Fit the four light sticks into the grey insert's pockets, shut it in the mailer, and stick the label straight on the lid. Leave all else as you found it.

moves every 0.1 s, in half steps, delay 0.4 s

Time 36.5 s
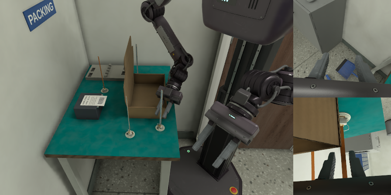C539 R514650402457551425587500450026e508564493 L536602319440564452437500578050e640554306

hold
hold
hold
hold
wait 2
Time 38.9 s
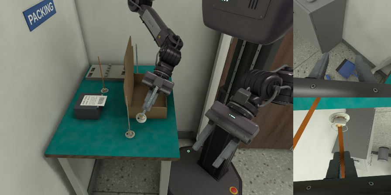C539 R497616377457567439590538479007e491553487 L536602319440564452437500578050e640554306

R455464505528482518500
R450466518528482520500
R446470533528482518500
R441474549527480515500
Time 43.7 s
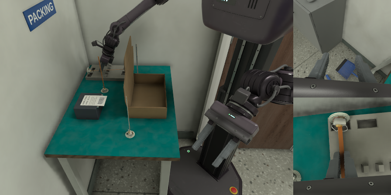C539 R428658509456590503506500600000e519550511 L535602319440564452437500578050e640554306

R502508499
R504506501500500500516
R504506501
hold
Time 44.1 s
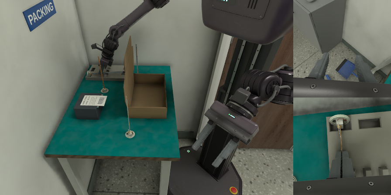C539 R427662509456590503506500600001e517552508 L535602319440564452437500578050e640553306

hold
hold
hold
hold
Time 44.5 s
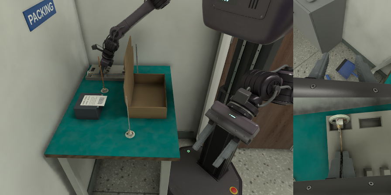C539 R427663509456590503506500600017e517553507 L535602319440564452437500578050e640554306

hold
hold
R508472500
R509448505499500502506
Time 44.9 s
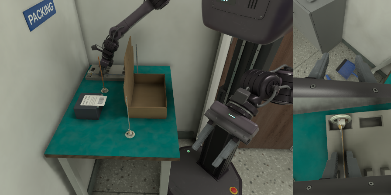C539 R427663509456590503506500600017e517553507 L535602319440564452437500578050e640554306

R490444528501498511500e517472523
R469452556503494521516
R470464575502494530500
R484474576503494536509
R528484559502492538500
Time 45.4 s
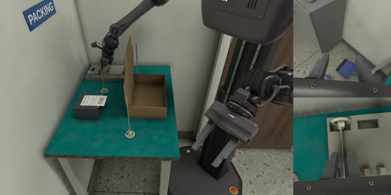C539 R427656511455589503506500600017e520548512 L535602319440564452437500578050e640553306

R569488535502492538500
R596490520503494536500
R607490512503496534500e605518493
R609494504502496532500
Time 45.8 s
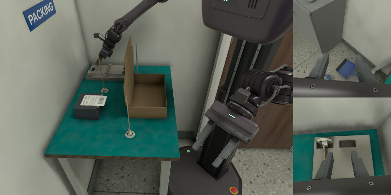C539 R422649526435576502501499600033e527548514 L535602319440564452437500578050e640553306

R608496498502494530500
R607496494502494532500
R609496488502494532500
R611496478499490527500
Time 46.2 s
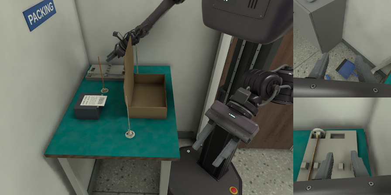C539 R443647531418557500497496600033e549550514 L536602319440564452437500578050e640553306

R608494467494486521500
R599492448491480516500
R588496435490476514500
R566514439491478512500
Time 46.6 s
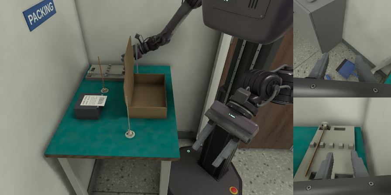C539 R466646529407538496494494600033e565554507 L535602319440564452437500578050e640554306

R543534449492484508500
R518536472 L500500500
R505528491
R498514499
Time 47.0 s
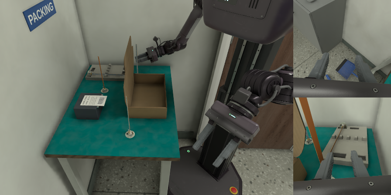C539 R487646518405526480479498598033e573556501 L536602319440564452437500578050e640554306

hold
hold
hold
R486508496500500500496
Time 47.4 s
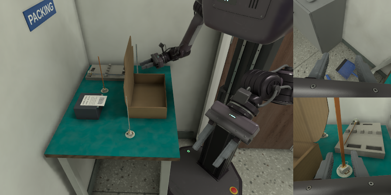C539 R491652513406522475474500597033e570562497 L536602319440564452437500578050e640553306

R473518493500500500492
R465520491
R469518492
R483510495
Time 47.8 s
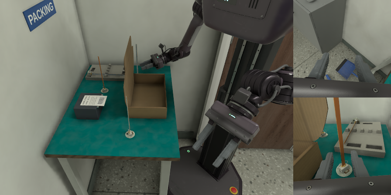C539 R490653513406523475474500597033e569563497 L536602319440564452437500578050e640553306

hold
hold
R502498501500500500474
hold
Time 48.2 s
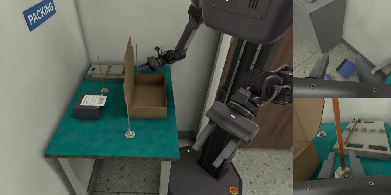C539 R483657511406522475474500597025e564567495 L536602319440564452437500578050e640553306

hold
hold
hold
hold
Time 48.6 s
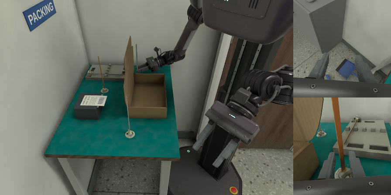C539 R483657511406523475474500597025e564567495 L536602319440564452437500578050e640553306

hold
hold
R499470502
R496440507
R486432523502506492500e538424552
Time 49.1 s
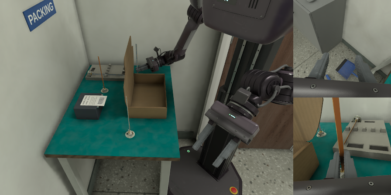C539 R483657511406523475474500597007e564567495 L536602319440564452437500578050e640553306

R472438536503512482500e527416555
R462450540502514476500e509422552
R458464541502516476500e514448526
R455472538505516474500e532476496
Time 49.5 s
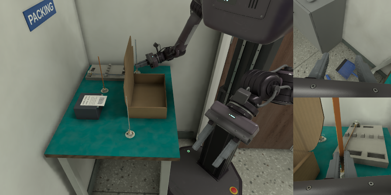C539 R482647514406526477476500597007e570557503 L536602319440564452437500578050e640554306

R452478531506514471500e523492492
R455488521505510466500e499494504
R460498512504508462500e480496513
R463504507504506462500e469502515
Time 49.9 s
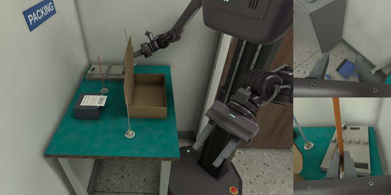C539 R472638523411543489488501599007e574545508 L536602319440564452437500578050e640554306

R462510502504504462500e459512514
R463512500502506461500e447522513
R465512501502506461500e435526510
R469512500504504462500e428528506
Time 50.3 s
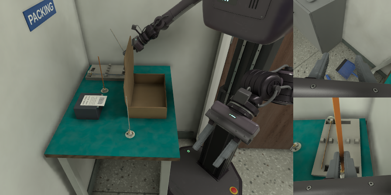C539 R463637526425566496495500600007e571544510 L536602319440564452437500578050e640554306

R473512501504504462500e421530502
R479510503504506462500e413524501
R482510504504508462500e405506506
R488510507506508462500e399494506
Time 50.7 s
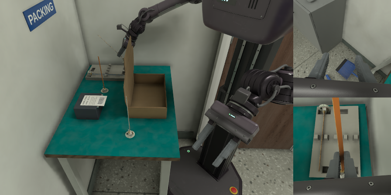C539 R454640526448585500498498600007e558550512 L535602319440564452437500578050e640554306

R493510511508508463500
R501510513510508463500
R509508513510510463500
R511510513509510465500
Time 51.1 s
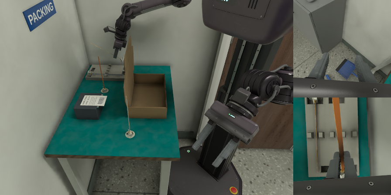C539 R450643527474597506502495600007e538552513 L535602319440564452437500578050e640554306

R510514515509508467500
R509520513507506475500
R506530508503504488500
R506530502
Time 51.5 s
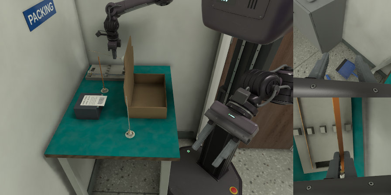C539 R450646530503599513507487599007e517550510 L535602319440564452437500578050e640553306

R506516500
hold
hold
hold
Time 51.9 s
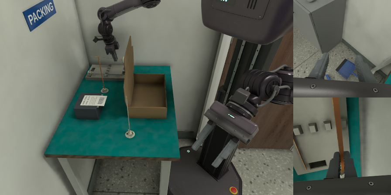C539 R451652532515598516508483598007e505551502 L535602319440564452437500578050e640553306

hold
R500510500500498500500
R500522500
R502526499
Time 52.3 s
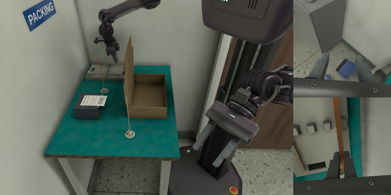C539 R451653532514598516508483598007e505551502 L535602319440564452437500578050e640553306

R504524499
R511520499
R513516499
R511512499
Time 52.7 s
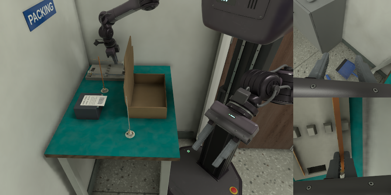C539 R451657532515598516507483598007e503553499 L535602319440564452437500578050e640553306

R506510500
R502508499
R501506498499500502510
R504502499500500500509
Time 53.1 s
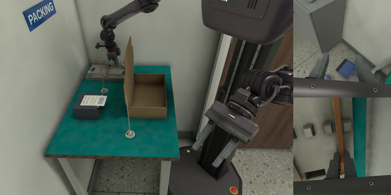C539 R452661532515598516507483598007e503555498 L535602319440564452437500578050e640553306

hold
R504498501
hold
hold
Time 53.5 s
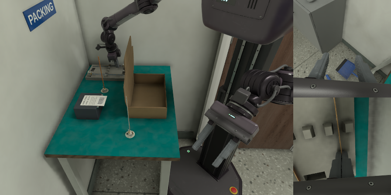C539 R452663532514598516507483598001e502555497 L535602319440564452437500578050e640553306

hold
hold
R501474496
R499450489499502502503
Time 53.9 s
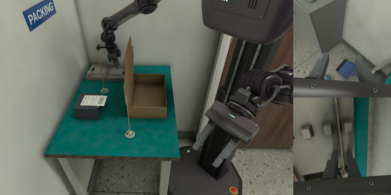C539 R452663532515598516507483598015e501555496 L535602319440564452437500578050e640554306

R506442471496506501500
R515450452492514500505
R516462448485522500500
R513474450480530499503
R512478447478532498500
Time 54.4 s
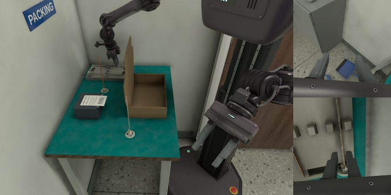C539 R452655529514598514509484598016e506552503 L535602319440564452437500578050e640553306

R513478445479532501504e512502507
R515478444479532501500e517494513
R514476442479532501503e516490517
R506472446477532500500e514488516
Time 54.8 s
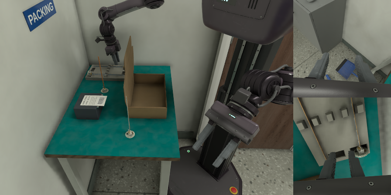C539 R455648518516599498529497596024e510552505 L535602319440564452437500578050e640554306

R500468452477532500503e510486515
R490464460480532499500e503482511
R480458466480532499500e497476512
R461442475485534496500e478462511
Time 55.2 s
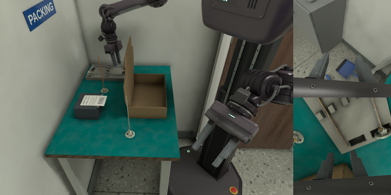C539 R456643505513597479552512585031e515550508 L536602319440564452437500578050e640554306

R446426484488534491500e455444507
R433420495490530489500e431430496
R430426506492526492500e423422488
R441442511493522494500e435432480
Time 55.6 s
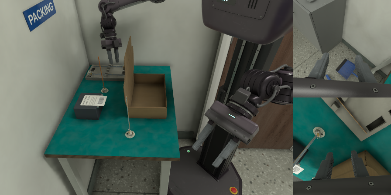C539 R451634498507593463572521566034e514545511 L535602319440564452437500578050e640554306

R456458509495520495500e449446480
R465466507497518495500e459442483
R469470508495518495500
R477480502489524493500
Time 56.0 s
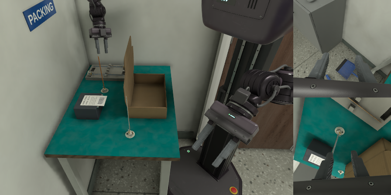C539 R436619498505590456585519549034e499529509 L535602319440564452437500578050e640553306

R489496495484530490500
R503514488480530489500
R512526485478530490500
R524542480475530491500
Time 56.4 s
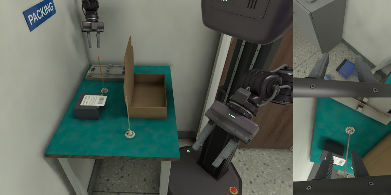C539 R428613500501587451593517533034e492517506 L535602319440564452437500578050e640553306

R533552476477530492500
R536556472478530490500
R536554472478528490500
R532548473477528492500
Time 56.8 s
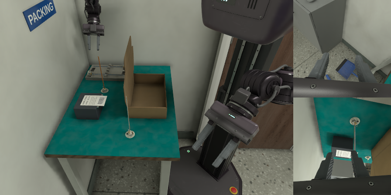C539 R429619496496578438599513509034e494523507 L535602319440564452437500578050e640553306

R529546477479528492500
R530552473485520494500
R527552470492510498500
R514538473496504499500
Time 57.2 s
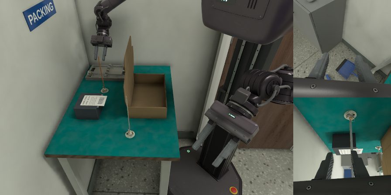C539 R436631491486567427599504485034e502538508 L535602319440564452437500578050e640553306

R504520478
R499506487
hold
hold
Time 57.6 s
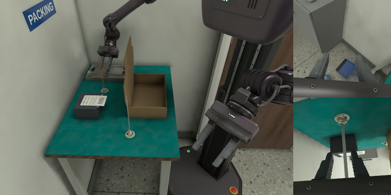C539 R441642485480561424597500475034e506547505 L536602319440564452437500578050e640553306

hold
hold
hold
R504496499
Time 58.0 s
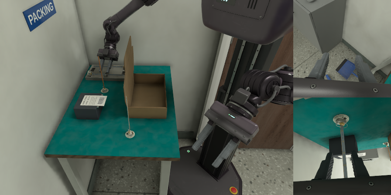C539 R440643483480561424597500475034e505548505 L535602319440564452437500578050e640553306

hold
hold
R503498497500500500497
R499506487
R496516476
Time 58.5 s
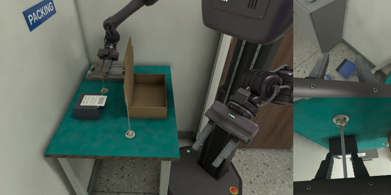C539 R440643483480562424597500475034e506548505 L535602319440564452437500578050e640553306

R495524465
R494526461502500501495
R492522467
R496516476
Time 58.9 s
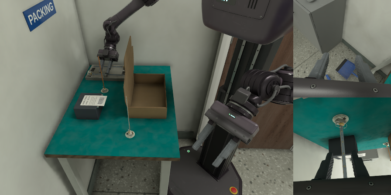C539 R440645481480561424597499475030e505549504 L535602319440564452437500578050e640553306

R499506489
R503500497
hold
R504498501499500502474
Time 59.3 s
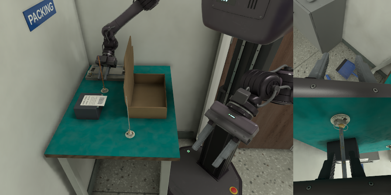C539 R438651473480562424597500475025e503553500 L535602319440564452437500578050e640553306

hold
hold
hold
hold
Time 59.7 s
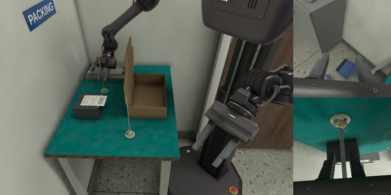C539 R438651473480562424597500475025e503553500 L535602319440564452437500578050e640553306

hold
hold
hold
R504468499
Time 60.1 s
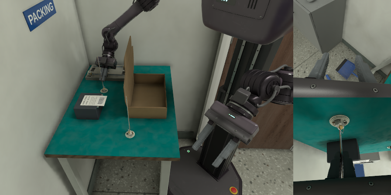C539 R438651473480562424597500475001e503553500 L535602319440564452437500578050e640554306

R504440499
R505444503505488503500
R508462502512476507500
R504478501516472510500
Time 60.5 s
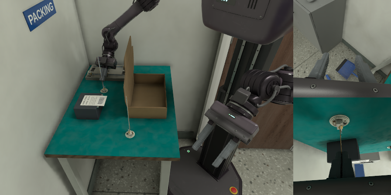C539 R438649473480562424597500475001e505552502 L535602319440564452437500578050e640554306

R504488501516470510500
R505490503518468511500
R507490506518466511500
R509492506518468509500
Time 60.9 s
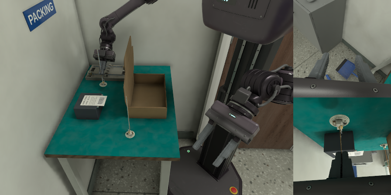C539 R438640474488567427599506489001e506545507 L536602319440564452437500578050e640553306

R506490508518468511500
R505492512518468511500
R503492513520468511500
R502492515519472515500
